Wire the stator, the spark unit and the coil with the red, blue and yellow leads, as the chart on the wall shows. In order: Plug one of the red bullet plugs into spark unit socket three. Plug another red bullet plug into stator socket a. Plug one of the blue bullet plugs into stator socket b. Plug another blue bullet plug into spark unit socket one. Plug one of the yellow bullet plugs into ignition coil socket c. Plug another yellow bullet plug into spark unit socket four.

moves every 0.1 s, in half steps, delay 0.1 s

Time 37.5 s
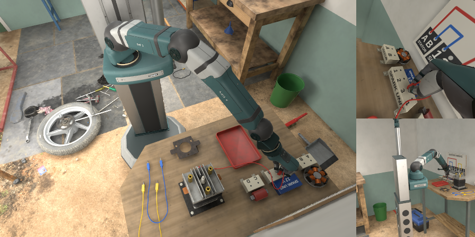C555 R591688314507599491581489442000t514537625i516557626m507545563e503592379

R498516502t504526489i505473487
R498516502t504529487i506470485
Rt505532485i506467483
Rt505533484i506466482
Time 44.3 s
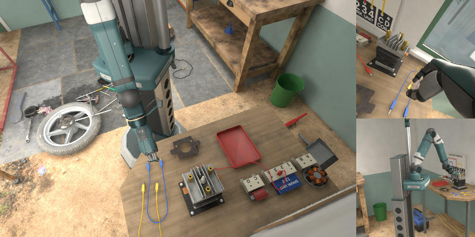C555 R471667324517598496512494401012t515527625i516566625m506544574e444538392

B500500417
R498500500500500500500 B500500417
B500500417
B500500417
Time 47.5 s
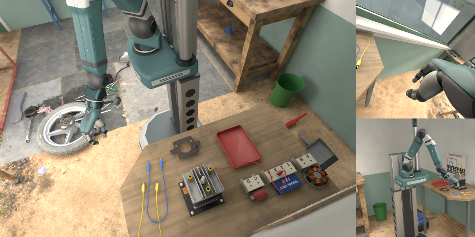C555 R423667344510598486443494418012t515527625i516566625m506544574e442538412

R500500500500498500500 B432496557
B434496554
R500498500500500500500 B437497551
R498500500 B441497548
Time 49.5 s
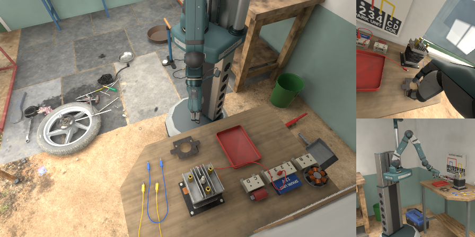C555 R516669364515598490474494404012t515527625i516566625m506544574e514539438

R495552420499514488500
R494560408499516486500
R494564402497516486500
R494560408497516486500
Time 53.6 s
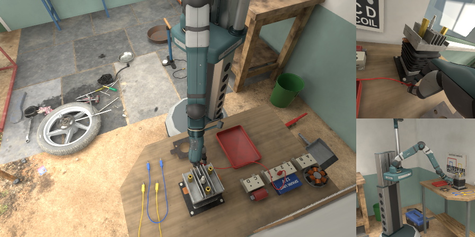C555 R520692326531594485456500410000t516536624i516556625m506544566e514570408

R572466557500486500500t500511496i502489496m500500497
R590480560500482500500t501514495i503486495m500501498
R602488552500480500500t501516494i503484493
R607492541502478500500t501518493i503482492
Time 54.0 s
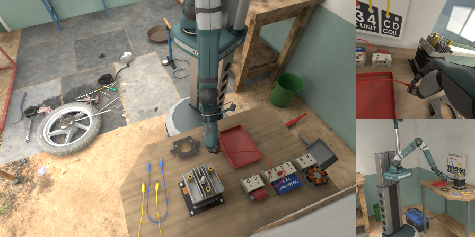C555 R536685338532594488467499406000t516535624i517556625m506544563e521560415

R612496533502476500500t502521492i503480491
R616500527500476500500t502523491i504478490
R617502518500478498500
R619504512500478498500
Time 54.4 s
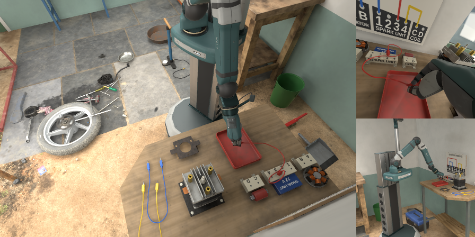C555 R560684345533594494484500401000t516536624i516556625m506545563e531558418

R619506504500478500500i504479490
R616510493500480500500
R611516481500484500500
R593528476500488498500
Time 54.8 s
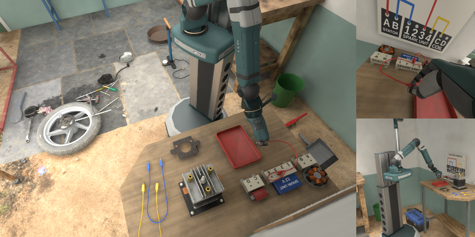C555 R585686345534594500499500400000t516536624i517556625m506545563e543563418

R559546478500494498500
R523554484500498500500
R499546492
R490528499t502521492i503481492
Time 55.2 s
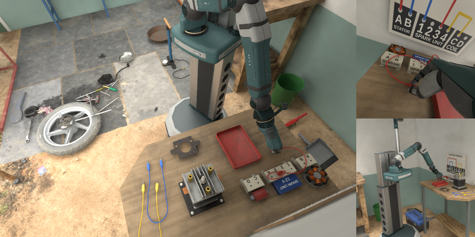C555 R596695341534594502504501400000t516536624i517556625m506545563e550574414

R492512503t501514495i502487495m500500499
Rt501510497i501491497
R498502500
Rt500511497i501489496
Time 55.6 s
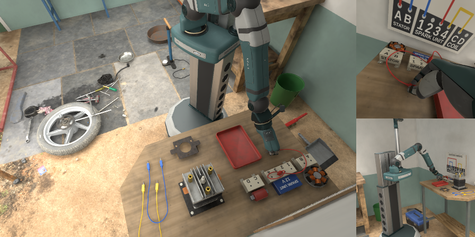C555 R595698341534594501504500400000t517536624i516556625m506545562e551577412

R500502500498496504500
R502502500499482514500t500510497i502490497
R504502500498472524500t500509497i502492497
R504502500496464528500t499507498i501492498
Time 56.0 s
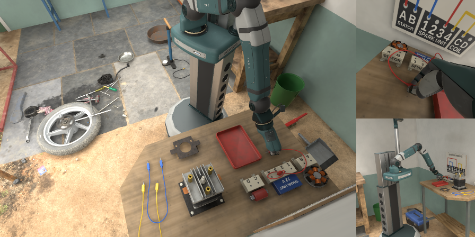C555 R595698341529596502509500400000t517535624i516556625m506545562e551577413

R504502500494462528500t499506498i501494498m500500501
R504502502492462527500t498505498
R504504502490462527500t498504499i501495498m500500503
R504504504488460525500t498504499
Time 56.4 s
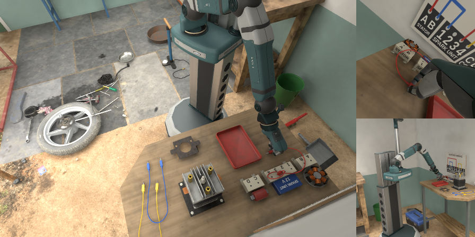C555 R595698341505600502540499408001t517535624i516557626m506545563e552577413

R504504506488460525500t498503499i500496499m500499503
R504504504486460525500i500496499m500499503
R502506504483462523500m500499503
R502506506479462521500
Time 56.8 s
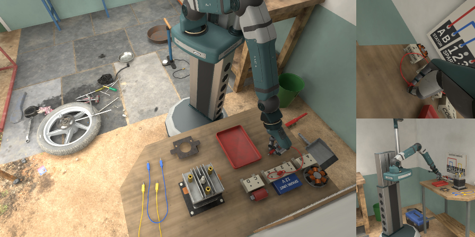C555 R595698341490599492562500422001t517535624i516557625m506544566e553577414

R501506508477462522500i500497499m500500502
R501508508477464520500t498502500
R500508506475466520500
R498508506471466518500m500500501
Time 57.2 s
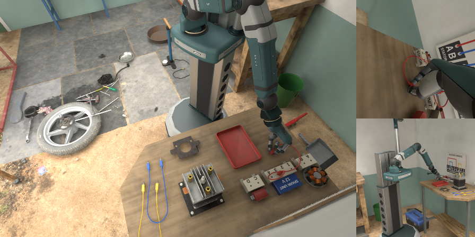C555 R595698341480593468583499445001t516535624i516557626m506544569e555576415

R498508506467468518500
R499510508467470516500
R499510508465472514500
R498510506465476512500
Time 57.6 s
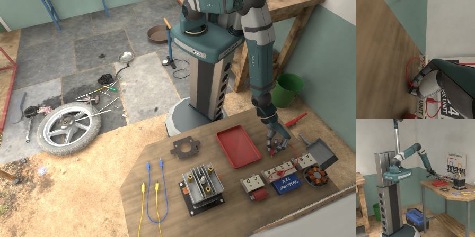C555 R595699342479579442594499466001t515534625i516557626m506543570e556577415

R498508504473484510500
R498504502486492505500t501503499
hold
hold
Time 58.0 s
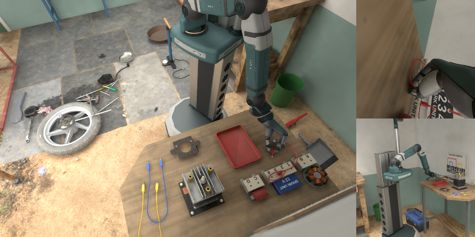C555 R595699342482567428597500476001t515534625i516557625m506543570e557580414

R500480500t501503499
R500458500502502498500t502508498i501492498
R504446498507510486500t502514496i502486495m500500499
R508446495514520473500t502511497i502489496m500500497
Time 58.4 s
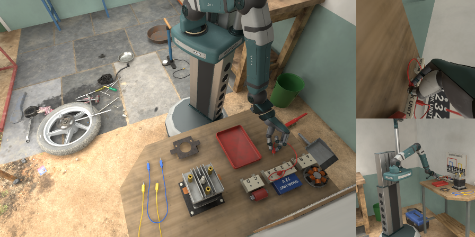C555 R596693342483568429597498474000t516535624i516556626m506543570e556576416

R512458493520526463500t502511497
R513470491521530457500m500500497
R513478491523532454500m500500497
R513478491523532454500t502513496i502489496m500500497
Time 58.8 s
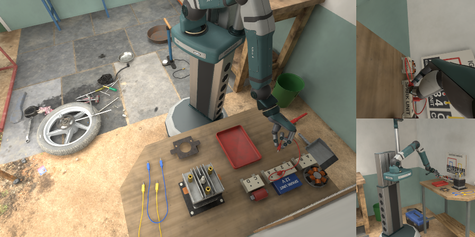C555 R598686341489580441588479456000t516535625i516556625m507544567e554570418

R514480493523532454500t501511496i501490496
R514482493523532452500t502512496i502489496m500501498
R512484493523532452500t502515495i502486495
R512484493523530452500t502517495i503484494
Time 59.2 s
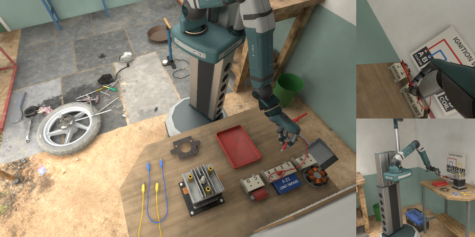C555 R602682340511591459559461429000t516535624i516556625m507544563e553569419

R512484495523530452500t502519493i503482492
R512484495523530452500t502516494i503484493
R512486493523528452500t502518493i503482492
R512486493523528452500t503521492i504480491
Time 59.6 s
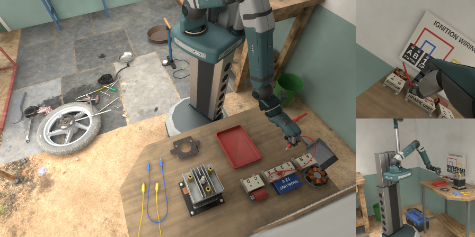C555 R606678339536589471526460412000t516535624i516556625m507545563e553568419

R512488495523528452500t503523491i504478490
R512488495523528450500
R512486495525528450500
R514490495525526452500
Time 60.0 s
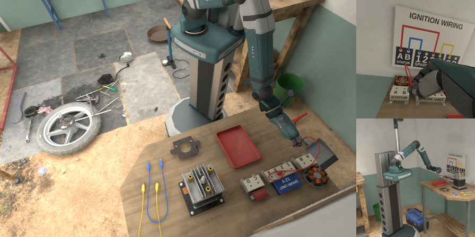C555 R609675338558578475498471404000t516536624i517556625m507545563e553569418

R525502484521522457500
R540518471518518463500
R548534463511508477500t502516494i501484493
R547540459503502492500t503518493i502482492
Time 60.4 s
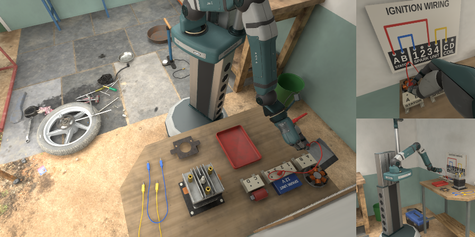C555 R618676334578558476475494403000t516536624i517556625m507545563e556575416

R538534465t503521492i503480491
R525524476500498500500t503523491i504478490
R511512487
Rt503520493i500480491
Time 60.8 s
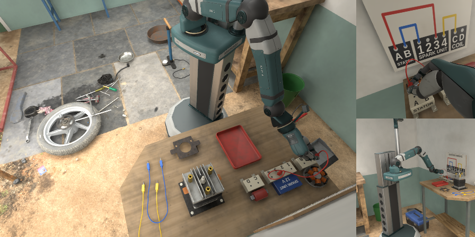C555 R625682327579557477475496403000t516536624i520556625m507545563e560587413

Rt504512496i500487495
Rt504510497i500490496
hold
hold
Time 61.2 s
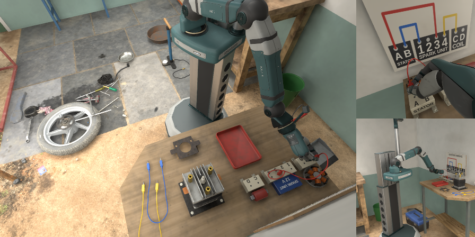C555 R625683327579557477475496403000t517535624i516556625m507545563e560587413

Rt501511497
hold
R500502502496500500500
R500506504488498499500
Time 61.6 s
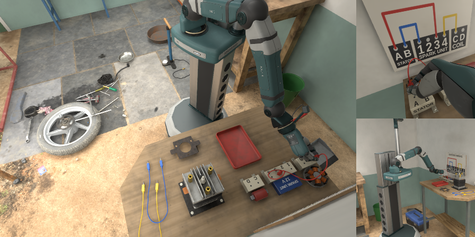C555 R625683327579557477475495403000t518535625i516556625m507545563e560587413

R502510506482496497500
R502512504
R500512502494498498500
R500510502
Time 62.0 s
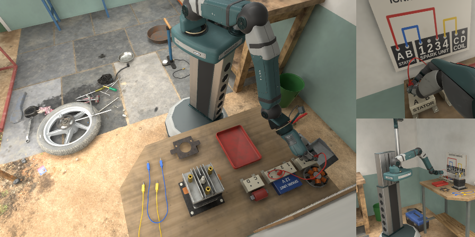C555 R626685327580553474477487404000t518535625i516556625m507545563e561591412

R500510502
R500508500500500500500
R498506500t500511496
hold
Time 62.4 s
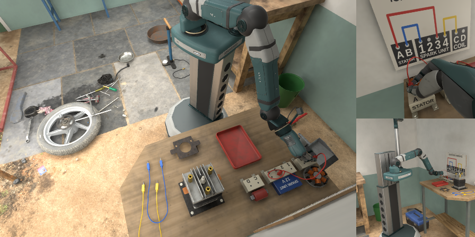C555 R626687328581553473477486404000t518535625i516556625m507545563e561593412

hold
hold
R500502500500500502500
R502500498505496512500
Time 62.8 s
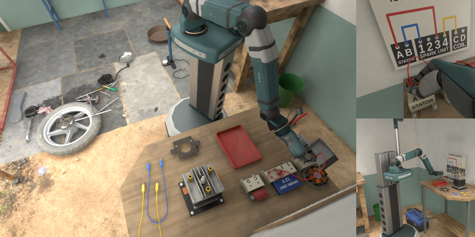C555 R625687328580553473477486404000t518535624i516556625m507545563e561593412

R504498496510494525500t499512497i502488496
R504494498508488536500t499509497i501491497
R504494498507484540500t499507498i501493498
R506494496505478546500t499506498m500500501
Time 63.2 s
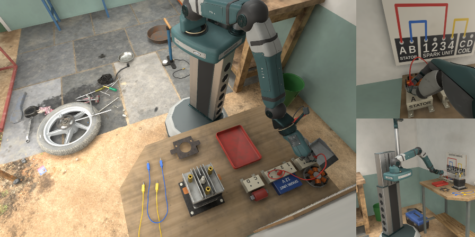C555 R626687327569570481487487402000t517535625i516556625m507545563e560589413

R506496496503472548500i501494498
R506496496499468548500
R506496498495464548500m500500501
R506498498493460547500m500500502
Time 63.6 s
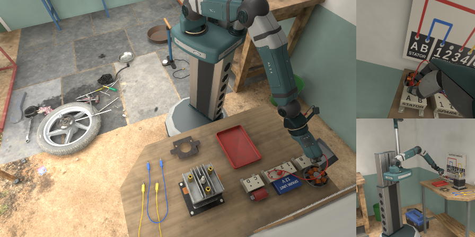C555 R626687327542590494513487402001t517535624i516556625m507545564e560586414

R506498498489460541500t499506499
R506498500488464533500t499506498i501494498
R506500502490470527500
R504500502493482514500
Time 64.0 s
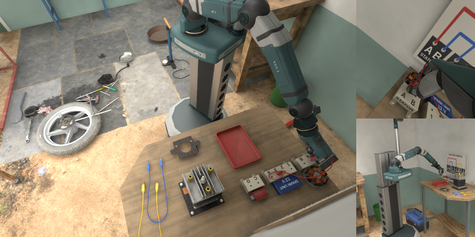C555 R626687327518598495541487410001t516535625i516556625m507545565e562588414

hold
hold
R498500500500500500500
hold
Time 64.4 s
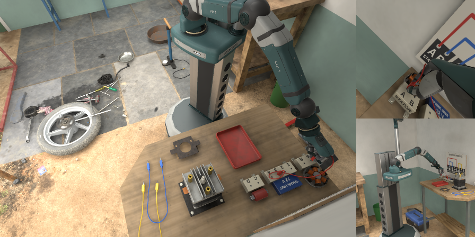C555 R627687327512599493549488414001t516535624i516556625m507545566e562588414

hold
hold
R502502498502500502500t500508498i501493498
R502502498504500504500t500513496i502489496
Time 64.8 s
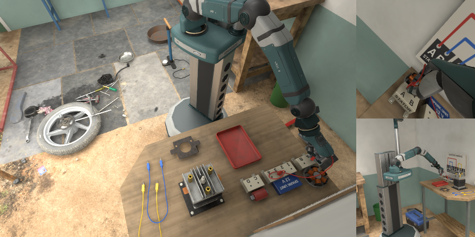C555 R627687327512599493549488414001t516535624i516556625m507545566e562588414

R500504500t501516495i503486495m500500499
R500508500m500500498
R498510500t501516495i502484494
R498512502t502519493i502480492
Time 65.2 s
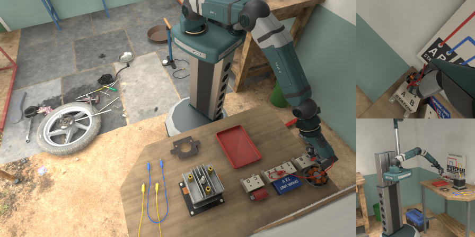C555 R627688327511599495549490413000t515536624i518557626m507545565e562590414

R500512502t502516494i502483493m500500499
R500514502t502519493i503480492
R498516502t503522491i504477489
R498516502t504525490i504474488
